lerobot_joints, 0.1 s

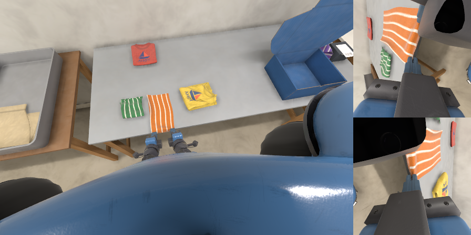R joints -59 -28 112 -48 -56 -13, 345 -42 809, 78 11 -61, 62 -6 78, 4. L joints -54 -31 115 -44 -54 -19, 342 64 814, 76 -11 -64, -64 -4 -77, 2. Torso joints 692. Base. Camera 87 -12 1594, 39 -8 -92, -20 -98 0
{"right_j1.pos": -58.9, "right_j2.pos": -27.9, "right_j3.pos": 111.5, "right_j4.pos": -48.0, "right_j5.pos": -55.9, "right_j6.pos": -12.8, "right_grip.pos": 4, "left_j1.pos": -54.3, "left_j2.pos": -30.9, "left_j3.pos": 115.0, "left_j4.pos": -44.0, "left_j5.pos": -53.6, "left_j6.pos": -18.9, "left_grip.pos": 2, "t1.pos": 692.0, "forward.pos": 0.0, "left.pos": 0.0, "turn_left.pos": 0.0}

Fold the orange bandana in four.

{"right_j1.pos": -58.4, "right_j2.pos": -27.8, "right_j3.pos": 111.6, "right_j4.pos": -47.9, "right_j5.pos": -55.6, "right_j6.pos": -13.2, "right_grip.pos": 5, "left_j1.pos": -53.9, "left_j2.pos": -30.8, "left_j3.pos": 115.3, "left_j4.pos": -43.4, "left_j5.pos": -53.7, "left_j6.pos": -19.7, "left_grip.pos": 4, "t1.pos": 692.0, "forward.pos": -0.1, "left.pos": 0.1, "turn_left.pos": 0.0}
